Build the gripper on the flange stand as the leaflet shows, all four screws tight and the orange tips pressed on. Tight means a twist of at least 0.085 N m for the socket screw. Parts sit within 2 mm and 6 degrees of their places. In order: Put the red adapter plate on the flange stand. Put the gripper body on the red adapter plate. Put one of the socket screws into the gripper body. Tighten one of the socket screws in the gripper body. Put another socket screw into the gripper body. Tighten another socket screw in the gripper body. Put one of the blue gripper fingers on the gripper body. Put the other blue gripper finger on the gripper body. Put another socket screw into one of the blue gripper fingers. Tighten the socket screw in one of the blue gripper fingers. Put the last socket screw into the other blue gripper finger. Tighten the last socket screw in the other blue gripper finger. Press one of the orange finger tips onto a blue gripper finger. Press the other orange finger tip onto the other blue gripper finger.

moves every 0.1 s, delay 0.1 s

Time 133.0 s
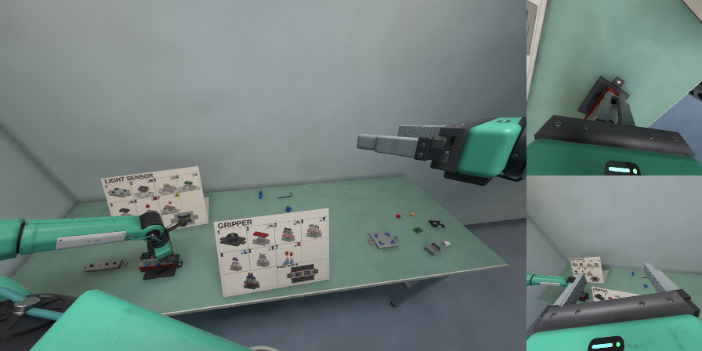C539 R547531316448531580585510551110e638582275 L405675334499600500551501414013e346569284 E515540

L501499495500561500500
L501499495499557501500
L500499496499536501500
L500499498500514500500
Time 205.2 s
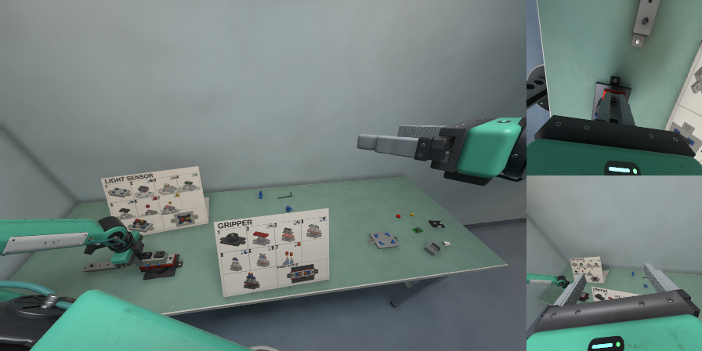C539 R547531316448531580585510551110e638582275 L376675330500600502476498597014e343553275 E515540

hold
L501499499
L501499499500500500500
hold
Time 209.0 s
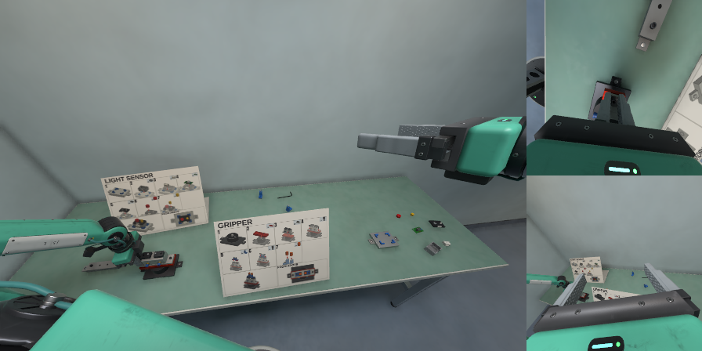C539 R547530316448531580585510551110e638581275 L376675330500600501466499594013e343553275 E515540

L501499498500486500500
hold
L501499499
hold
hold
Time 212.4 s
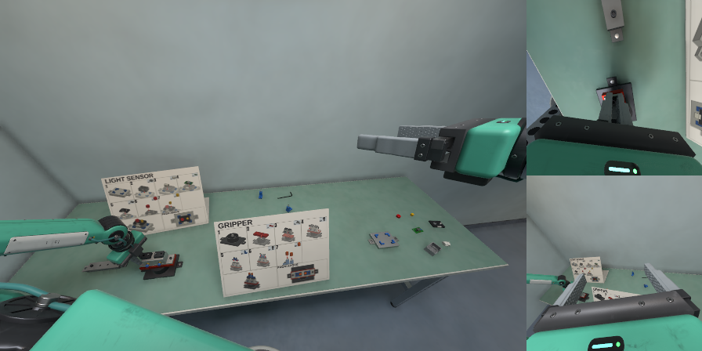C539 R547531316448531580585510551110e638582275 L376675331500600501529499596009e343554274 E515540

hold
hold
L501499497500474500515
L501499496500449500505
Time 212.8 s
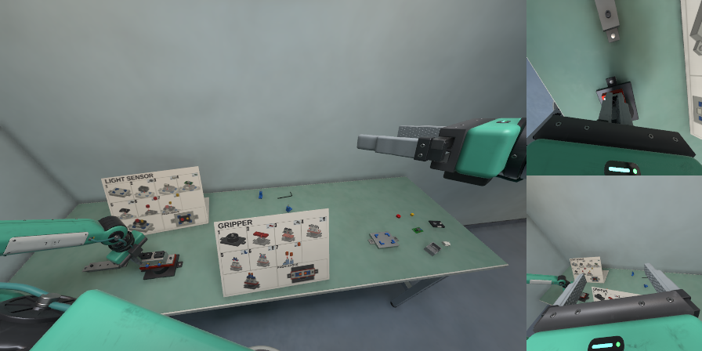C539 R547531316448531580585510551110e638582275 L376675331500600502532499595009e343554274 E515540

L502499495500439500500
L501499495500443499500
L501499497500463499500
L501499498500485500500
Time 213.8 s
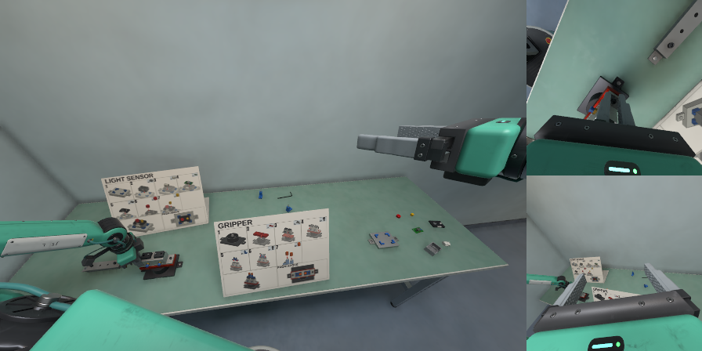C539 R547531316448531580585510551110e638582275 L376675329500600501445499583013e343553274 E515540

L500499502500550500500
L500498503500561501500
L501498503501558501500
L501499501501537500500
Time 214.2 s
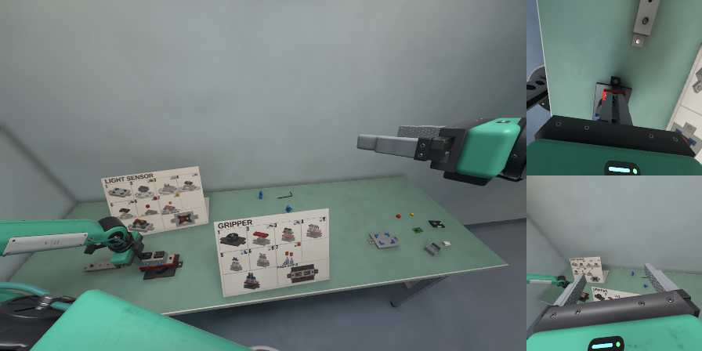C539 R547531316448531580585510551110e638582275 L376675330500600501499499600008e343553274 E515540

L501498499500514500500
hold
hold
L500498498501475500514
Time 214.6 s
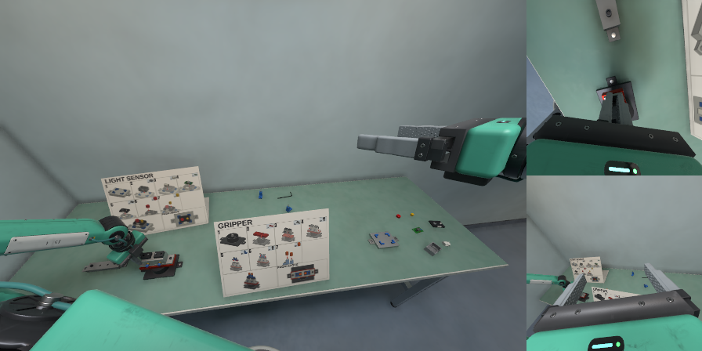C539 R547531316448531580585510551110e638582275 L376675331500600501531499595008e343554275 E515540

L500498496501450500505
L500498495500439499500
L501499495500443499500
L501500497500463500500
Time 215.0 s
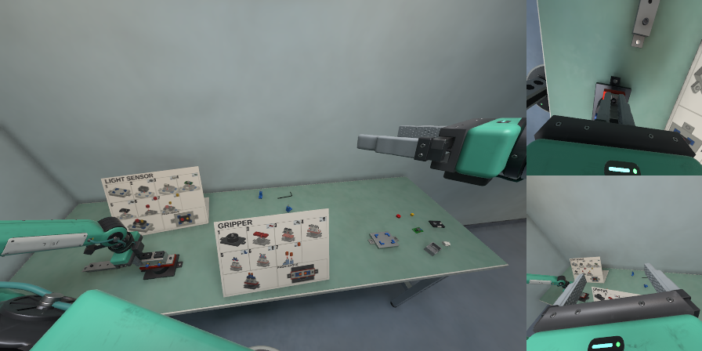C539 R547531316448531580585510551110e638582275 L376675330500600502476498597013e343553274 E515540

L501500498500486500500
L501499499
L501498499500500500500
hold
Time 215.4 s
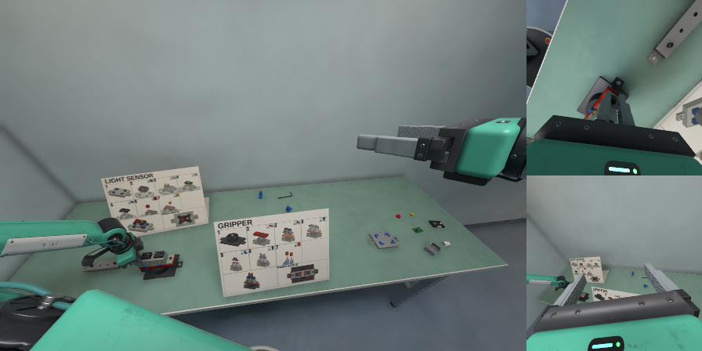C539 R547531316448531580585510551110e638582275 L376675329500600502446499584013e343553274 E515540

hold
hold
L500499500500525500487
L500499502500550501500
L500499502500561501500
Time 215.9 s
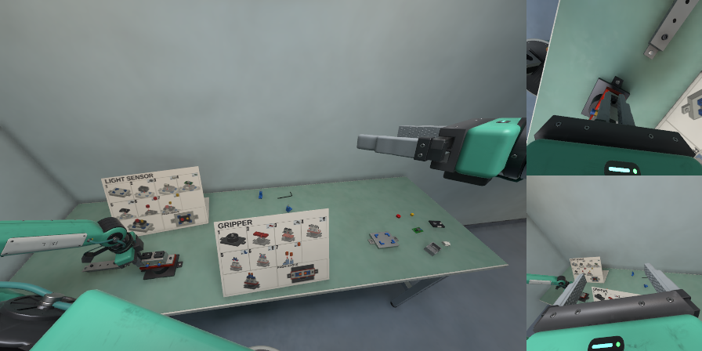C539 R547531316448531580585510551110e638582275 L376675330500600502466499594009e343553274 E515540

L501499502500558500500
L501499501500537500500
hold
hold
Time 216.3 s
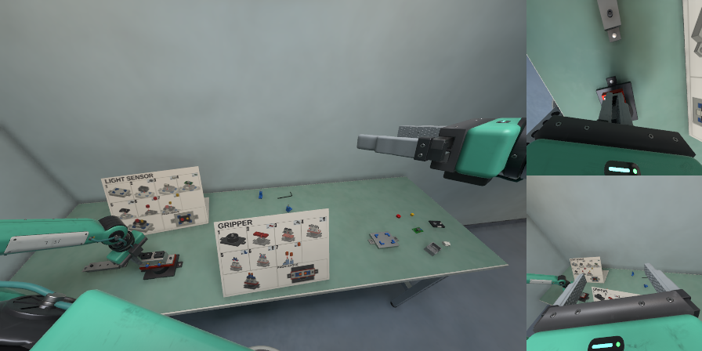C539 R547531316448531580585510551110e638582275 L376675331500600501531499595009e343553275 E515540

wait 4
L501500499
hold
hold
L501500498500476500514
L501500496500451500505
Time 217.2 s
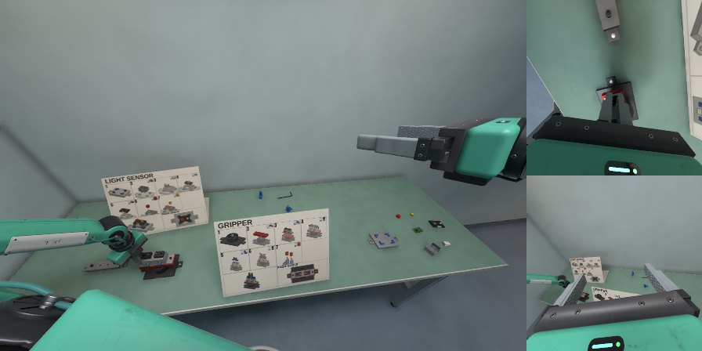C539 R547531316448531580585510551110e638582275 L376675331500600501528499596009e343553275 E515540

L501500495500439500500
L501499495500442500500
L501498497500463500500
L501499498501486500500
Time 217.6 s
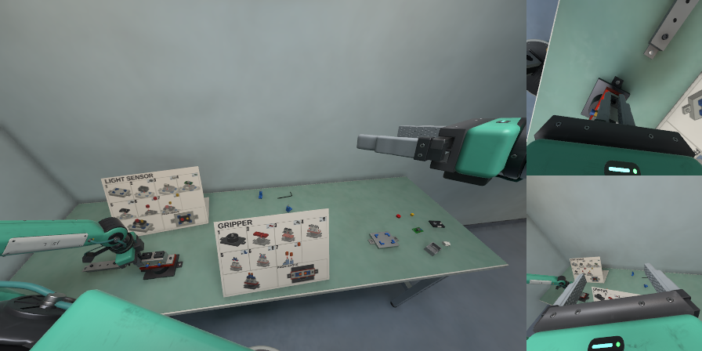C539 R547531316448531580585510551110e638582275 L376676329500600501450499587014e343553275 E515540

hold
hold
hold
hold
L500498500500525500486
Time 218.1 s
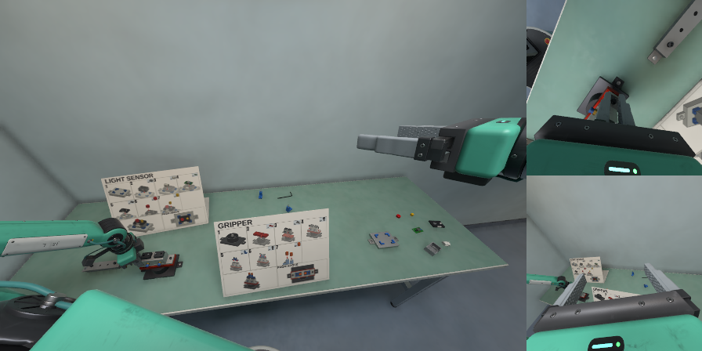C539 R547531316448531580585510551110e638582275 L376676329500600502446498584014e343553275 E515540

L500498502500549500500
L500499502500560501500
L501499502500557501500
L500499501500537500500
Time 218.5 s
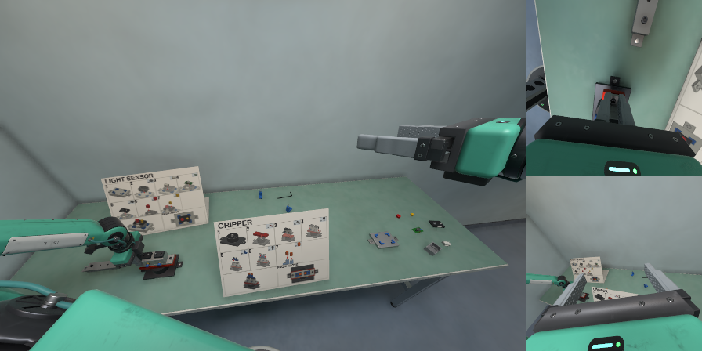C539 R547531316448531580585510551110e638582275 L376676331500600502499498600014e343553275 E515540

hold
hold
hold
hold
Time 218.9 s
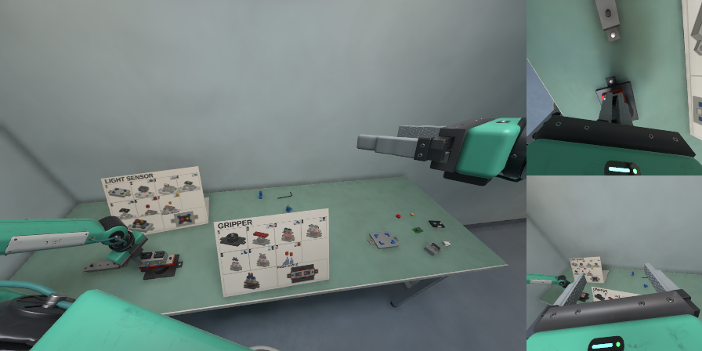C539 R547531316448531580585510551110e638582275 L376676331501600501531499595009e343553275 E515540

hold
L500499497500476500515
L500498496500451500505
L501498495500440500500e499503497
L502499495500443500500
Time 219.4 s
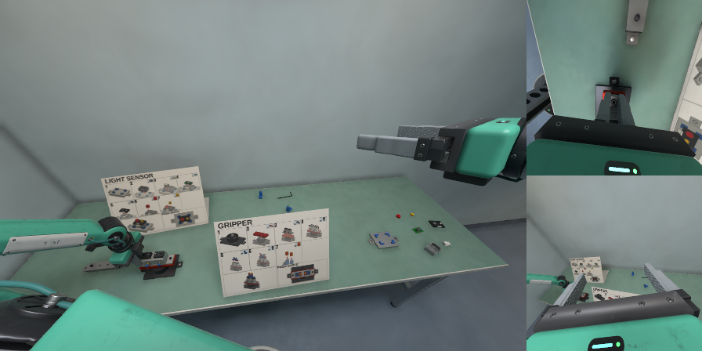C539 R547531316448531580585510551110e638582275 L376675330500600501487499599014e343553275 E515540

L502499497500463500500
L501499498500486500500
hold
L501499499500500500500
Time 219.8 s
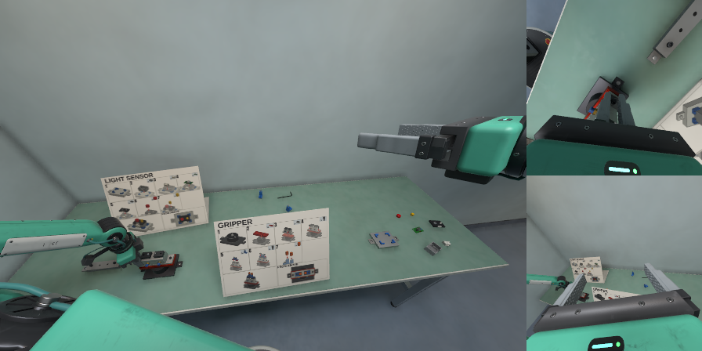C539 R547530316448531580585510551110e638581275 L376675330500600502446499584014e343553274 E515540

L501499499500504500486
L500499500500525500500
L500499501500547500500
L500498502500559501500
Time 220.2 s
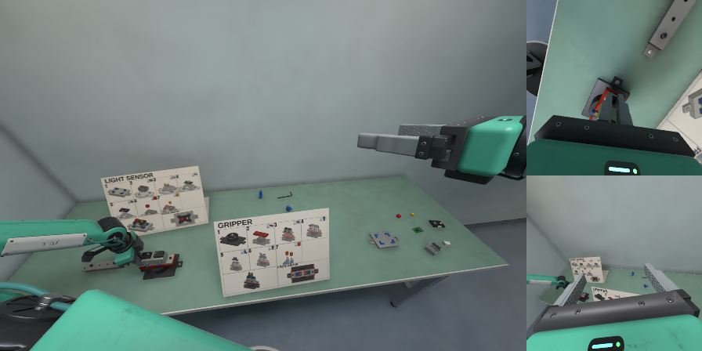C539 R547530316448531580585510551110e638581275 L376675330500600501467499594009e343553274 E515540

L501498502501557501500
L501498501501537500500
L501498500500514500500
hold
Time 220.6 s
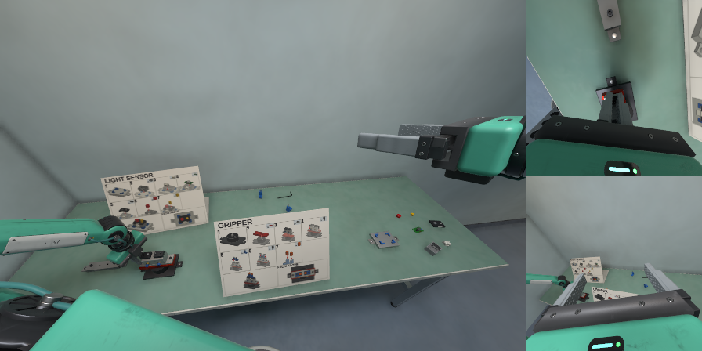C539 R547530316448531580585510551110e638581275 L376675331500600502531498595009e343553274 E515540

hold
hold
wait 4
L501498497500475500515
L501497496500450500505
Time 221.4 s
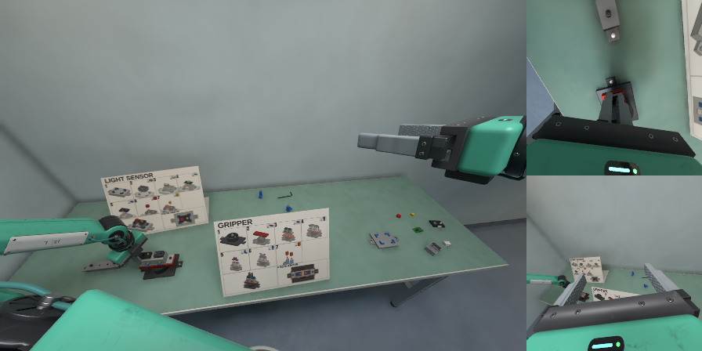C539 R547530316448531580585510551110e638581275 L376675331500600501528499596009e343553274 E515540

L501498495500440499500
L501499495500443499500
L501499496500463500500
hold
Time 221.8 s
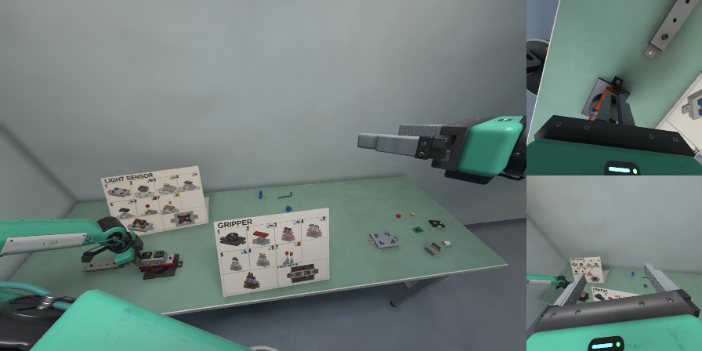C539 R547530316448531580585510551110e638581275 L376675330500600501450499587014e343552274 E515540

L501499499500498500500
L501499499
L501499499500504500486
L500499500500525500500
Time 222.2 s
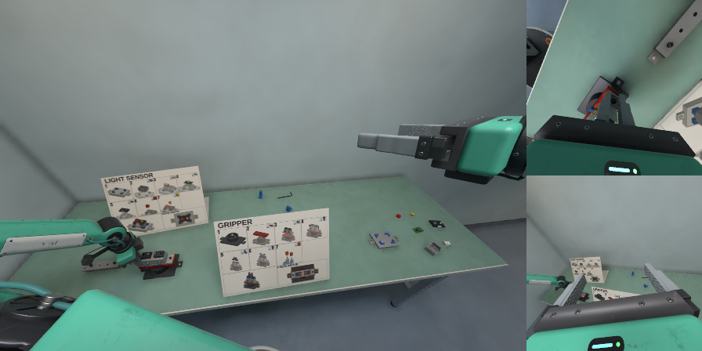C539 R547530316448531580585510551110e638581275 L376675329500600501446499584014e343552274 E515540

L500499501500548500500
L500499502501559501500
L501499502501557501500
L501499501500537500500
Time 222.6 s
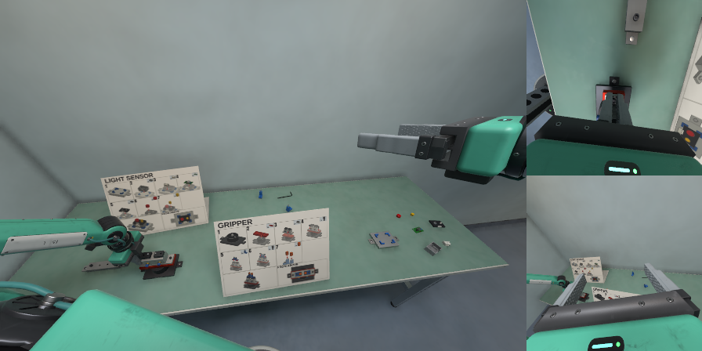C539 R547530316448531580585510551110e638581275 L376675330500600502510498600008e343552274 E515540

L501499500500514500500
hold
hold
hold
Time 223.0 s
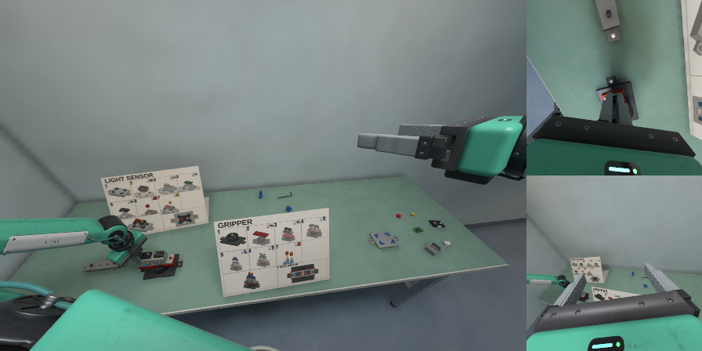C539 R547530316448531580585510551110e638581275 L376675331500600501531499595007e343553275 E515540

hold
hold
L501500499
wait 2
L501500498500476500514
L501501496500451500506
L501501495500439499500
L501499496500442499500
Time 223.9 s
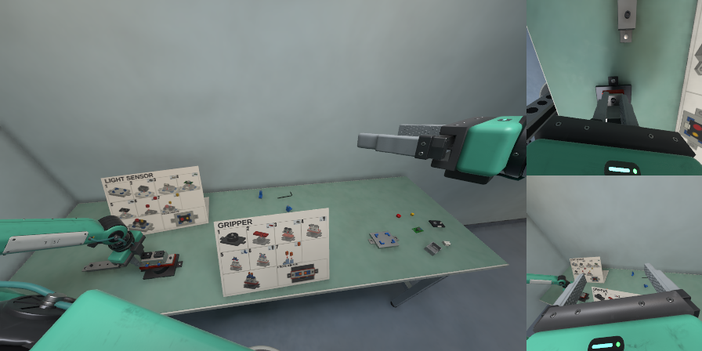C539 R547530316448531580585510551110e638581275 L376675331500600501498499600014e343553275 E515540

L501498497500463500500
hold
L501499498500498500500
hold
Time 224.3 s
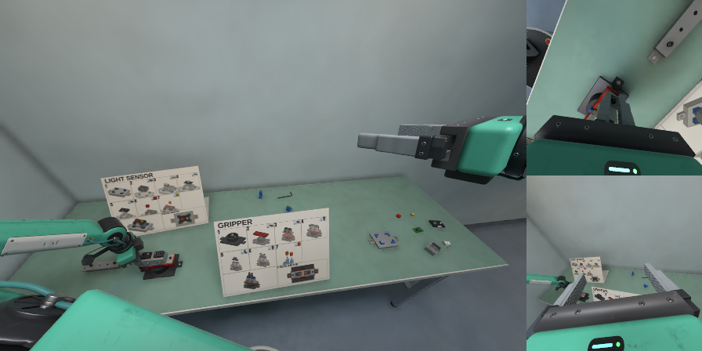C539 R547530316448531580585510551110e638581275 L376675330500600501446499584013e343552274 E515540

L501499499
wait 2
L500499500501524501486
L500499502501549501500
L500499503500561500500
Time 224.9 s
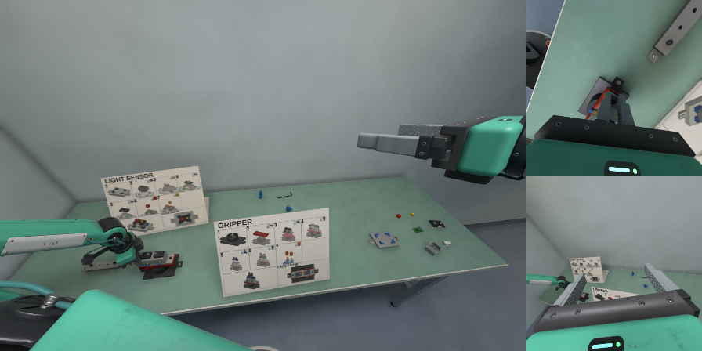C539 R547530316448531580585510551110e638581275 L376675330500600502457499590009e343552275 E515540

L501499502500557500500
L501498501500536501500
L501498500500514501500
hold
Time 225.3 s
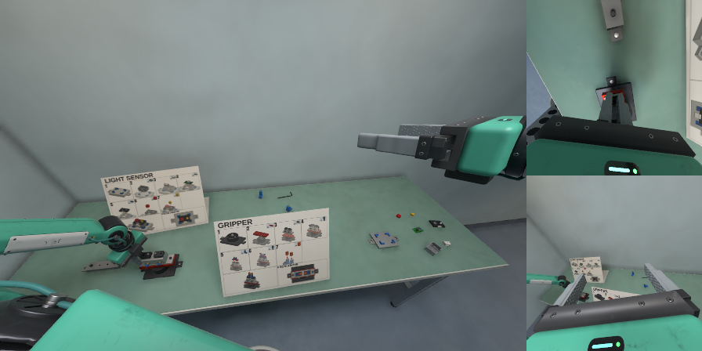C539 R547530316448531580585510551110e638581275 L376675331500600501529499596008e343553275 E515540

hold
hold
hold
L501498498
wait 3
L501498497501476500514
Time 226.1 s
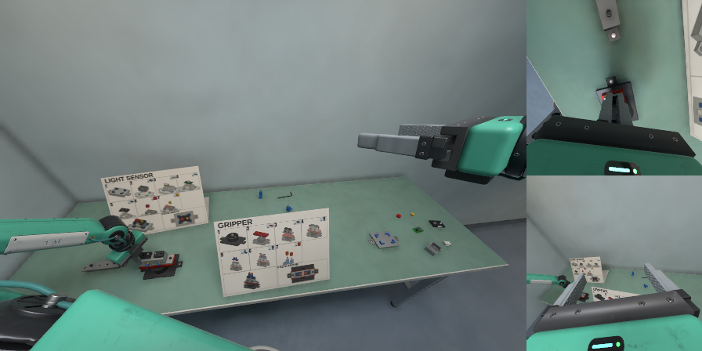C539 R547530316448531580585510551110e638581275 L376675331500600501531499595008e343553275 E515540

L500498495501451499505
L501498495500439499500
L501498496499443499500
L502499497500464500500
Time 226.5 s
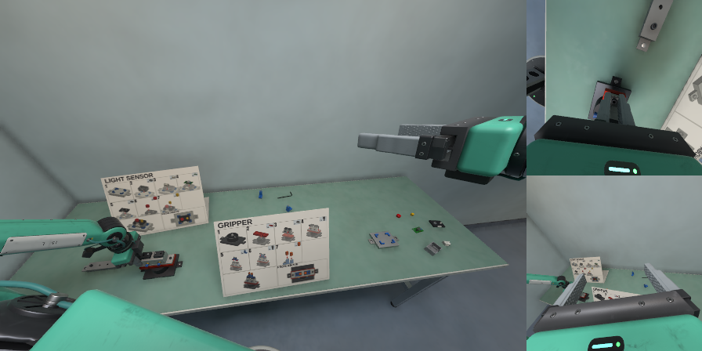C539 R547530316448531580585510551110e638581275 L376675330500600502465499594013e343552275 E515540

L501499498500486500500
hold
hold
hold
